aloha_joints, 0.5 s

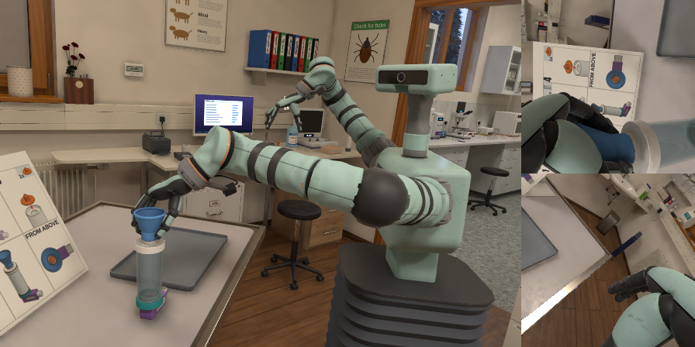R joints 126 74 -71 119 -117 112 -142, 381 -138 322, 0 0 -100, 100 0 0, 81, tips 13 -10 103, 18 89 104, 3 90 105. L joints 88 81 -72 90 86 -74 26, 598 417 176, 17 52 -83, -94 34 2, 24, tips 13 -20 104, 18 -58 105, 4 -57 105. Torso joints 297. Base. Camera 364 1076 471, 6 -97 -24, -99 -8 9
[1.531, 1.414, -1.257, 1.577, 1.510, -1.292, 0.457, 0.30, 0.013, -0.020, 0.104, 0.018, -0.058, 0.105, 0.004, -0.057, 0.105, 2.206, 1.283, -1.241, 2.078, -2.042, 1.963, -2.473, 1.00, 0.013, -0.010, 0.103, 0.018, 0.089, 0.104, 0.003, 0.090, 0.105, 0.297, 0.000, 0.000, 0.000]

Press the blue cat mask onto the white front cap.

[1.532, 1.412, -1.257, 1.571, 1.514, -1.292, 0.453, 0.36, 0.013, -0.019, 0.104, 0.018, -0.061, 0.105, 0.004, -0.060, 0.105, 2.205, 1.283, -1.241, 2.078, -2.042, 1.962, -2.473, 1.00, 0.013, -0.010, 0.103, 0.018, 0.089, 0.104, 0.003, 0.090, 0.105, 0.297, 0.000, 0.000, 0.000]
